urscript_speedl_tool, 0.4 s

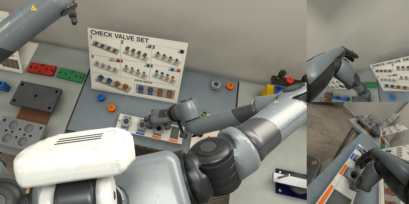R 21 980 335, 0 100 0, -98 0 18, 54, tips 17 10 124, 27 81 125, 6 80 124, -13 40 62. L -243 526 563, 0 100 0, 21 0 -98, 96, tips 17 13 122, 29 -106 123, 6 -107 125, -18 -107 121. Camera 1032, 0 91 42, 100 0 0

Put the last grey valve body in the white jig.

speedl(in_tool([0.002, -0.001, -0.016, 0.00, 0.00, 0.00]), a=5) # right
rq_move(113) # right
set_thumb([0.000, 0.000, 0.000]) # right
set_index([0.000, 0.000, 0.000]) # right
set_middle([0.000, 0.002, 0.003]) # right
set_ring([0.001, -0.001, 0.002]) # right
speedl(in_tool([0.000, 0.000, 0.000, 0.00, 0.00, 0.00]), a=5) # left
rq_move(0) # left
set_thumb([0.000, 0.000, 0.000]) # left
set_index([0.000, 0.000, 0.000]) # left
set_middle([0.000, 0.000, 0.000]) # left
set_ring([0.000, 0.000, 0.000]) # left
